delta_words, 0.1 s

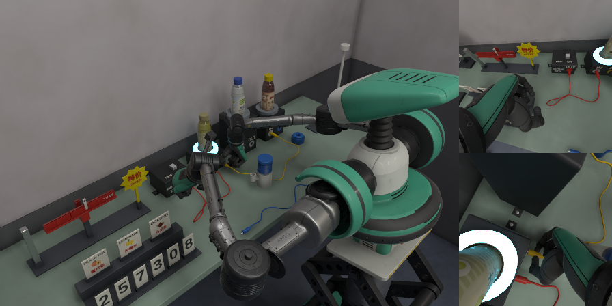R -32 986 1276, -57 80 -20, 64 59 50, 1, tips 16 35 106, 19 56 108, 7 46 62, -11 43 56, -22 42 51. L -117 819 944, 26 91 32, 94 -16 -31, 14, tips 17 -26 106, 17 -68 108, 7 -44 74, -10 -40 66, -22 -40 59. Base. Camera 1012, -1 58 81, 100 1 0

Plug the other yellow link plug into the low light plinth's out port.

R left 2 away 1 tipaway 0 close 1t501507496i502493496m500500500r500500500l500500500 L right 0 open 1t500500500i500499500m500500500r500500500l500500499 B500500500
